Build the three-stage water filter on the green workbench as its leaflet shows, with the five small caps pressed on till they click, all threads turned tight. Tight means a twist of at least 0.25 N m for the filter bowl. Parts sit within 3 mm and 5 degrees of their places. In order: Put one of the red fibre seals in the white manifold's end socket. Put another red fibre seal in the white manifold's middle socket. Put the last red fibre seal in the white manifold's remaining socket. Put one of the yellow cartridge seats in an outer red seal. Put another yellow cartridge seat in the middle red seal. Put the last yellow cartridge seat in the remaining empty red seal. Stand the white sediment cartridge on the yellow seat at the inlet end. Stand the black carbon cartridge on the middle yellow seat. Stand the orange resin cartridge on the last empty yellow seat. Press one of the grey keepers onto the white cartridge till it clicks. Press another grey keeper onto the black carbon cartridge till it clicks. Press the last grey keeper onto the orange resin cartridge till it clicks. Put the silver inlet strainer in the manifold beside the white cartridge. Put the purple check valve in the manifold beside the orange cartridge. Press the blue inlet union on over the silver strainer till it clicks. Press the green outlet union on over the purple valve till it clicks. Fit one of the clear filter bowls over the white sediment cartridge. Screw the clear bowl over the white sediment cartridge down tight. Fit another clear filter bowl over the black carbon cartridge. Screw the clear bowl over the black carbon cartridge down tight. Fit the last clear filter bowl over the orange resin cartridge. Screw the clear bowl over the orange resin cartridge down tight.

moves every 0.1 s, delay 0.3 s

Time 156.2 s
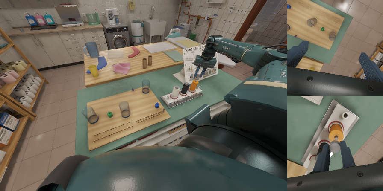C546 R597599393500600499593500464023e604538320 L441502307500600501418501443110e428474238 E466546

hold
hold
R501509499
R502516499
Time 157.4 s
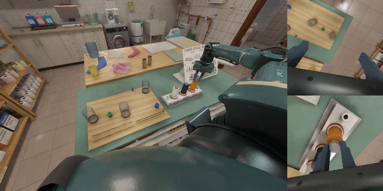C546 R598608392499600499593501464023e603539320 L441502307500600501418501443110e428474238 E466546

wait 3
R500503500
R500507500
R500508500
R500509500
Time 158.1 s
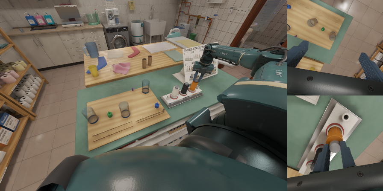C546 R598609392499600499593501464023e603539320 L441502307500600501418501443110e428474238 E466546

hold
hold
R501506500
R501503500
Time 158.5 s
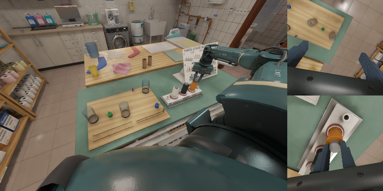C546 R598610393499600500593501463023e603539321 L441502307500600501418501443110e428474239 E466546

R501500500
R501497500
hold
hold
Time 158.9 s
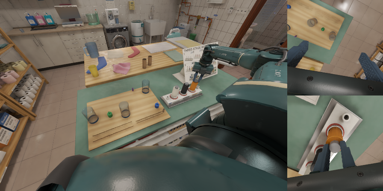C546 R598610393499600499593501464023e603539321 L441502307500600501418501443110e428474238 E466546

hold
R500499499
hold
hold
hold
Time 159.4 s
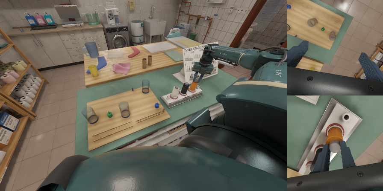C546 R598610392499600499593501464023e603539320 L441502307500600501418500443110e428474238 E466546

R500500500
hold
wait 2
R500500500500500500510
hold
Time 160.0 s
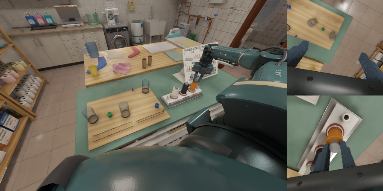C546 R598610392499600499593501464023e603539320 L441502307500600501418501443110e428474238 E466546

hold
hold
R499498499
R496490498500498500500
R490482497500497500500
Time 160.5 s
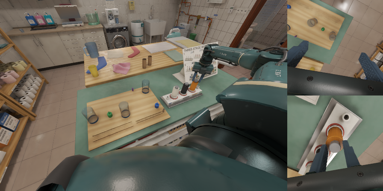C546 R598610392499600499593501464033e603539320 L441502307500600501418501443110e428474238 E466546

R476481493500495500500
R463486488500493500500
R455492485500492500500
R452497483500492500493
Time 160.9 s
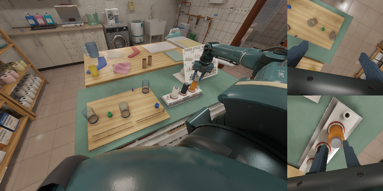C546 R595605391499600499594501466033e605539319 L441502307500600501418500443110e428474238 E466546

R452500480500492500500
R454501477500492500500
R457501473500492500500
R459500469500492501500
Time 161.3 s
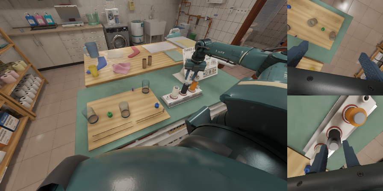C546 R578602386500600500597500476029e605539318 L441502307500600501418500443110e428474238 E466546

R462500465499492501500
R465501462499492500500
R467504460500492500500
R470508460500491500500
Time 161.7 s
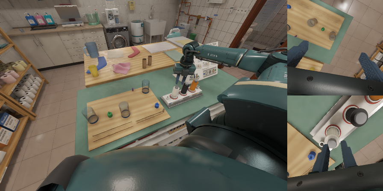C546 R559602375500600500599500488026e606539317 L441502307500600501418500443110e428474238 E466546

R473517462499491500500
R476526467499492501500
R482535476500494501500
R489538485500496500500e491501511
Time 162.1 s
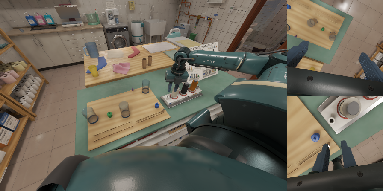C546 R545603358501600501600499501026e606540317 L441502307500600501418500443110e428474238 E466546

R495532493e491500511
R498522498e494501507
R500511499e499501503
hold
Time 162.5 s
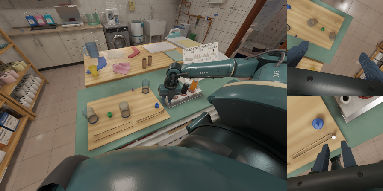C546 R537617348501600501599499510026e602541321 L441502307500600501418500443110e428474238 E466546

hold
R500500500
R500503500
R499511500
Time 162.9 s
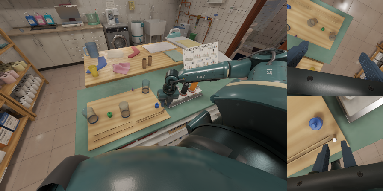C546 R536623347501600501599499510026e601540323 L441502307500600501418501443110e428474238 E466546

R499519499499500501500
R500521499
R500519499
R500514500
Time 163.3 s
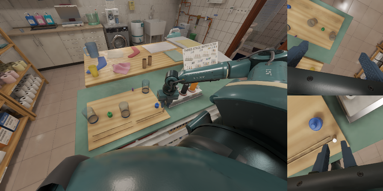C546 R536625347501600501599499510026e600541323 L441502307500600501418501443110e428474238 E466546

R500509500
R500505500
hold
R500500500
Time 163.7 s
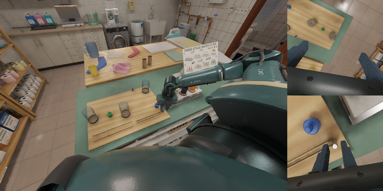C546 R536633347500600500599500510026e598542326 L441502307500600501418500443110e428474238 E466546

R500499500500500500474
hold
hold
hold
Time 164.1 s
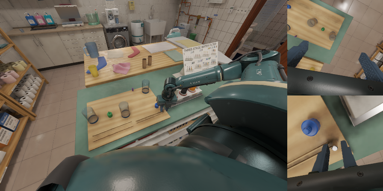C546 R536634347500600500599500510026e597542326 L441502307500600501418501443110e428474238 E466546

hold
hold
hold
hold
